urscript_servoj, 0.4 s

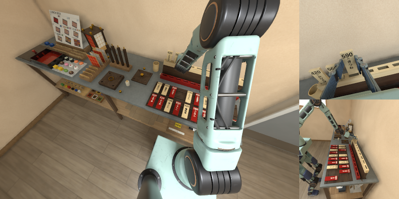R joints -25 38 -5 110 32 -40 -14, 723 160 253, 94 -2 -35, -2 -100 0, 41. Torso joints 396. Base. Camera -16 161 717, 49 20 -85, 38 -92 0
servoj([-0.4348, 0.6702, -0.0825, 1.9277, 0.5525, -0.7048, -0.2512])
rq_move(180)
set_torso([0.396])
set_base([0.000, 0.000, 0.0000])

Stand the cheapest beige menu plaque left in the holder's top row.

servoj([-0.4304, 0.7083, -0.0749, 1.9303, 0.5351, -0.7424, -0.2262])
rq_move(197)
set_base([0.000, 0.000, -0.0001])
